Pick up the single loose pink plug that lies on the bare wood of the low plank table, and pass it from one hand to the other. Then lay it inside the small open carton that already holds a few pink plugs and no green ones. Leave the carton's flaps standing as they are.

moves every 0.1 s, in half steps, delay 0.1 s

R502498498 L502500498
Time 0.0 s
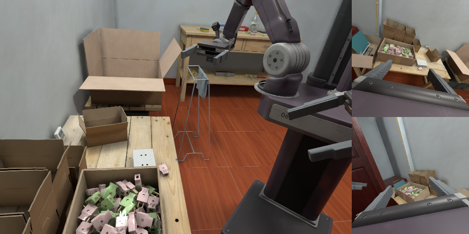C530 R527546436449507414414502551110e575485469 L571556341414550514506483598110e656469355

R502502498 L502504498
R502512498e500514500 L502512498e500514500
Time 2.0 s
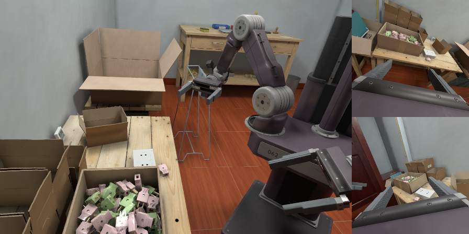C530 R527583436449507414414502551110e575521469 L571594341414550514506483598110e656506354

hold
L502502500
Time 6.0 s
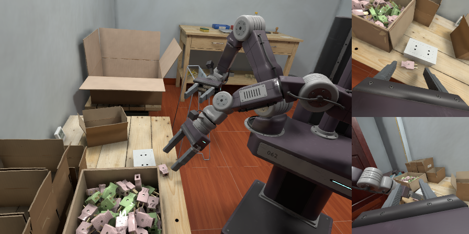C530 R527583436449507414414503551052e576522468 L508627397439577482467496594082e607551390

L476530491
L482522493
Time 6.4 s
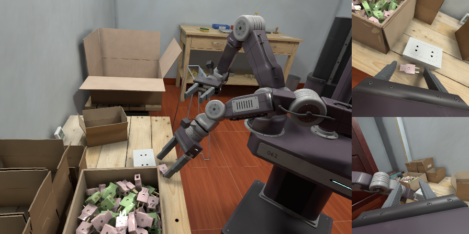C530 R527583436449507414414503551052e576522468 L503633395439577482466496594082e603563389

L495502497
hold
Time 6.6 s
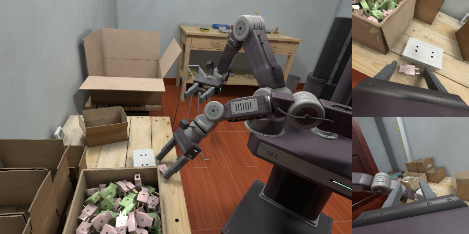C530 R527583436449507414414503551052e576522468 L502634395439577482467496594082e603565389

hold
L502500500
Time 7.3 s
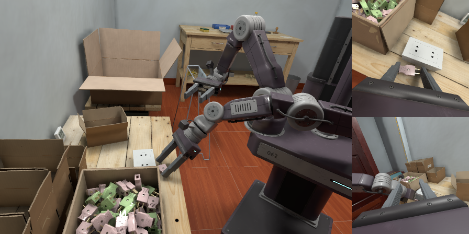C530 R527583436449507414414503551052e576522468 L502634395439577482467496594062e603566389

L502498498500500500490
L502498500500500500490
hold
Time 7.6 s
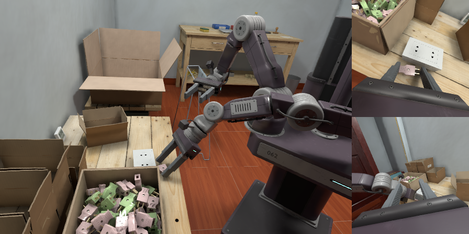C530 R527583436449507414414503551052e576522468 L502634395439577481466496594061e603566389

hold
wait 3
L506478499
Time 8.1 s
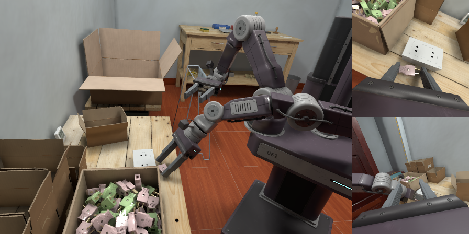C530 R527583436449507414414503551052e576522468 L502634395439577481466496594061e603567389

L510456498502502502500
L517440492
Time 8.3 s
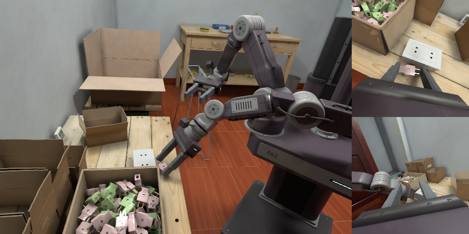C530 R527583436449507414414503551052e576522468 L503630395439577482467495594061e604561389

R503498495502498502500 L521436485502504502500
R504498481503492505500 L524442477505506503500
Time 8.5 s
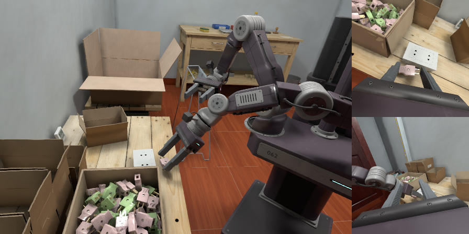C530 R527583436449507414414502551052e576522468 L504625394438577483468495595061e605557388

R506496462504486507500 L526454468507508505500
R508494441504480511500 L528464459509510506500
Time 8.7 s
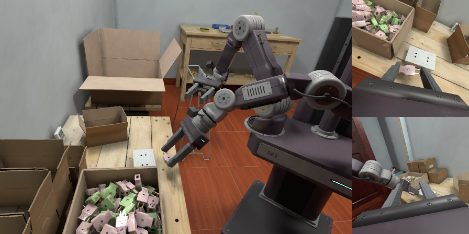C530 R528583434452507412412500548052e575522468 L507619392436576486471492595061e607548386

R511492426505476515500 L531466455512512510500
R512492420506472517500 L537468450515510513500
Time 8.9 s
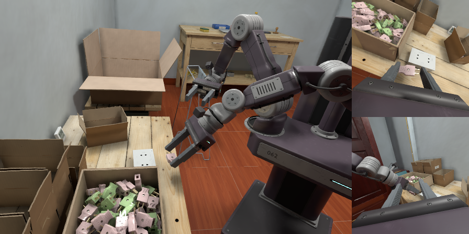C530 R529582427459506409409495541052e573521466 L509615387433574492475488596061e610540382

R512492420508472517500 L538468449517510515500
R512494422508472519500 L541468451522510516500
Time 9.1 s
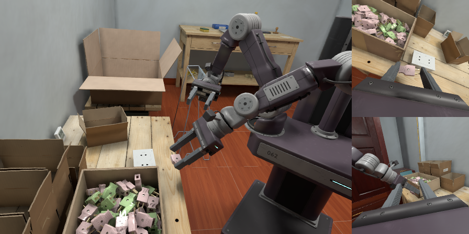C530 R530581416471506405405487528052e568520460 L514611381428570501481479596061e617529374

R512494422508472519500 L542464448524508519500
R512494422506472517500 L544464448525504521500
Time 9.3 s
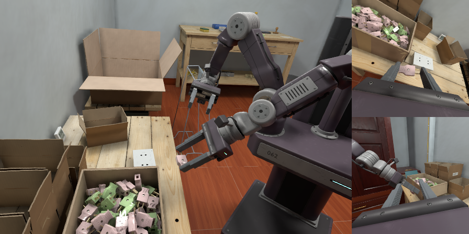C530 R531581410478507403404481520052e567519458 L517608377425566507484472595061e619526371

R512492422506472517500 L542462448525504521500
R513494424508472517500 L539462451527504523500
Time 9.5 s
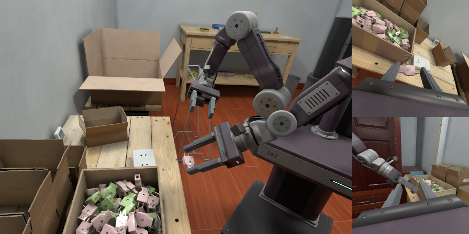C530 R532580399490509401404473507052e563518450 L523603370419556515489460591061e625521364

R513494424508472517500 L539462451528502525500
R513494424506474517500 L537460452528500525500
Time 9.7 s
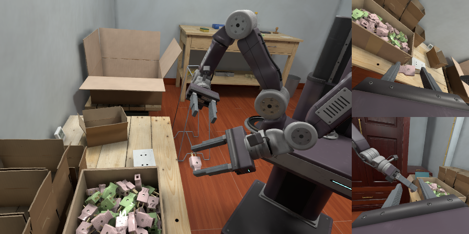C530 R534580391500511401406467496052e561517445 L527599365414547521494450586061e628519359

R513494426506474517500 L535460452528500525500
R511494426506474517500 L533460452526500525500
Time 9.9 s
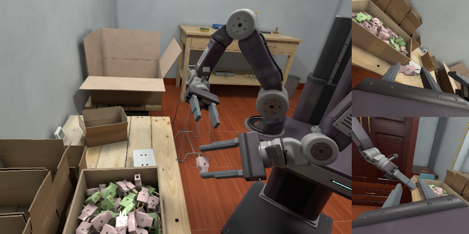C530 R535580385507513401408463489052e561516442 L530595361411539525498443582061e629519357

R511496426508474517500 L533460452526500527500
R513498424506476517500 L533460452526500527500
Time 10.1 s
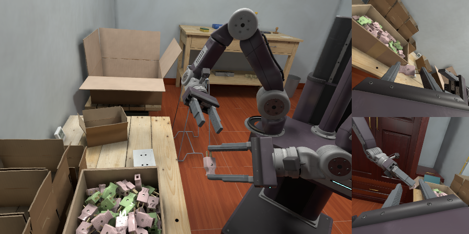C530 R536579377516516403412458478052e560516437 L534591356408528528503436577061e630519352

R515498425505478515500 L531462455526500527500
R514502432504484511500 L528466459521498524500
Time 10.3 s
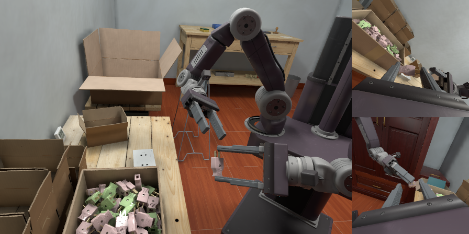C530 R537579369524519405417453469052e559515431 L537587351406517530510429570061e630521347

R515504442504488507500 L526472466519498521500
R511502457501492504500 L519478476513500516500
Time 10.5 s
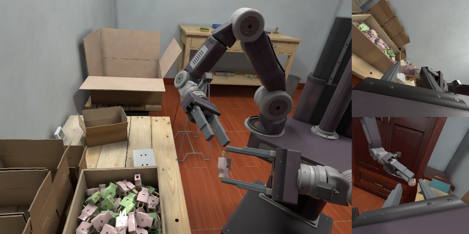C530 R539580362529522407421451464052e559515427 L540584347405506530515425565061e630522343

R508502472500496502500 L515484483509500512500
R503500487500500502500
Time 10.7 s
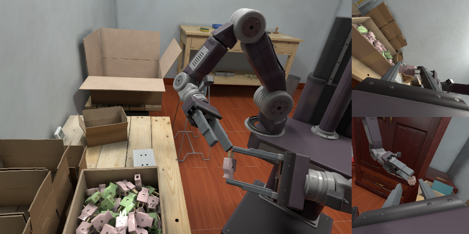C530 R540580357532523408423450461052e559516423 L542581344405499530520423561061e630524339

hold
hold
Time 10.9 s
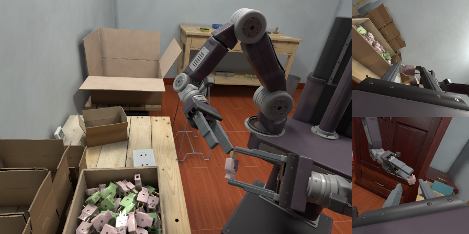C530 R540580357531523408423450461052e559515423 L543581344405498530520423560061e630525339

L502498500
hold
hold
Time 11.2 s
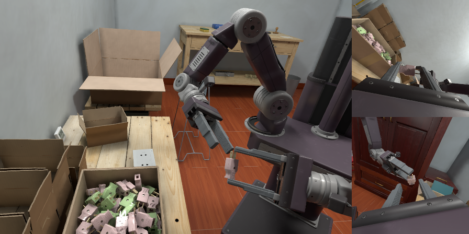C530 R540580357531523408423450461052e559515423 L543581344405498530520423561061e630525339

L502498502
R504498501 L503498504
hold
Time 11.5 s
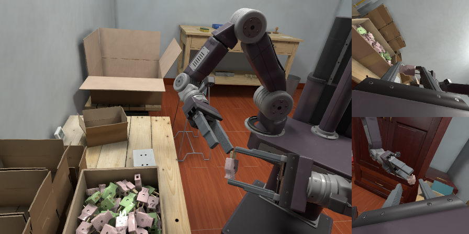C530 R540580357531523408423450461052e559515423 L543581344405498530520423561061e630525339

hold
hold
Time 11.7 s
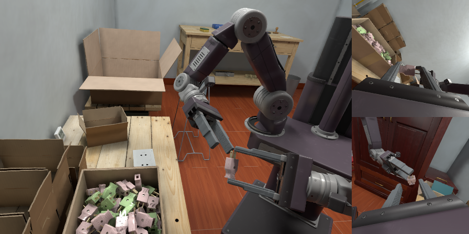C530 R540580357531523408423450461052e559515423 L543581344405498530520423561061e630525339

R506500480500496492500
R510504461501492485500
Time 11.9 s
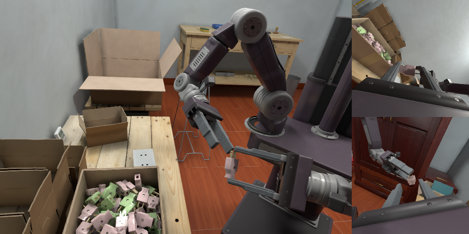C530 R540580357532523408423450461052e559515423 L543581344405498530520423561061e630525339

R513506452499492486500
R514506458498494492500
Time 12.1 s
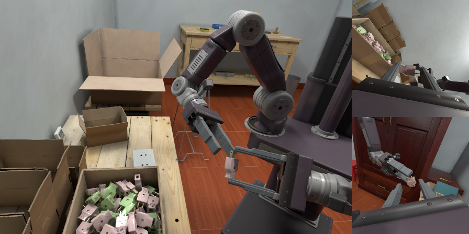C530 R542581350537520409421456458052e556518419 L543581344405498530520423561061e630525339

R512504469499498496500
R510502480
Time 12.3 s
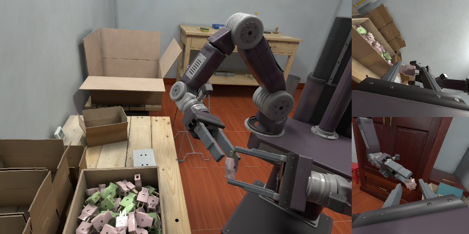C530 R542582347539520410421457457052e555518418 L543581344405498530520423561061e630525339

R508500490
R505498495
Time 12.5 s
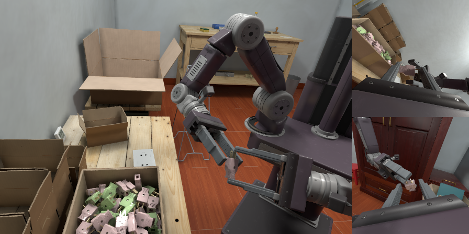C530 R543582345539519410420457457052e555519416 L543581344405498530520423561061e630525339

hold
hold
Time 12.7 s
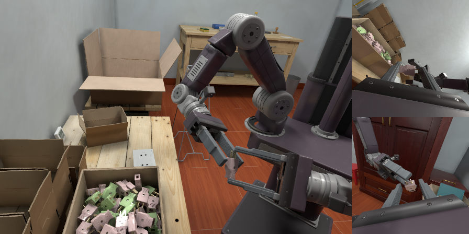C530 R544582345538519410420457457052e555519416 L543581344405498530520423561061e630525339

R502498502500500500460
R502498502500500500460
R502498500500500502460
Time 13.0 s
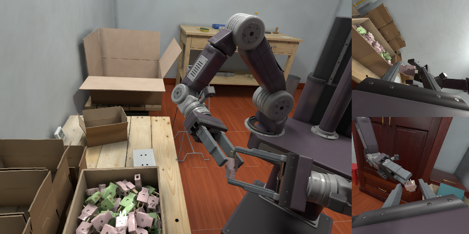C530 R543582345538519410420457457052e555519416 L543581344405498530520423561061e630525339

R502498500500500502465
hold
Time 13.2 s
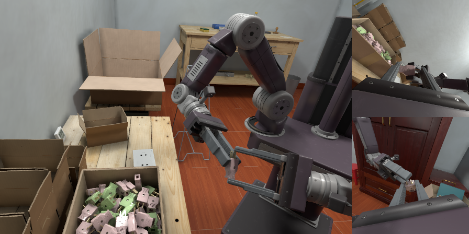C530 R543582345538520410420457457029e556519416 L543581344405498530521423561061e630525339

R502500502500500500500
hold
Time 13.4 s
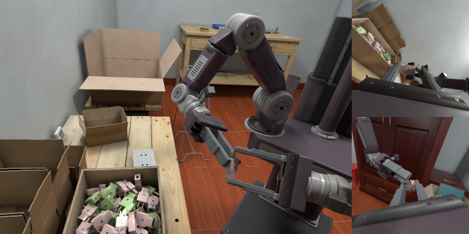C530 R543582345538520410421457457029e556518416 L543581344405498530521423561061e630525339

R502498500
R502498500
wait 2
